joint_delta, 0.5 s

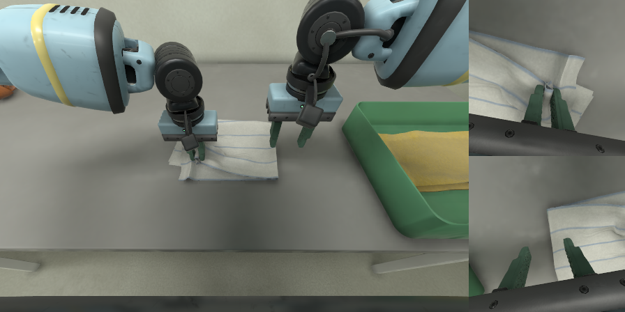R joints 147 31 -101 105 -73 85 -108, 491 -115 94, 1 0 -100, 0 100 0, 51. L joints 146 24 -113 102 107 -74 71, 505 93 28, 0 1 -100, 0 100 1, 13. Torso joints 278. Base. Head 0 52. Camera 228 0 372, 62 0 -78, 0 -100 0

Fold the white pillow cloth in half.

L519510514534511488524494
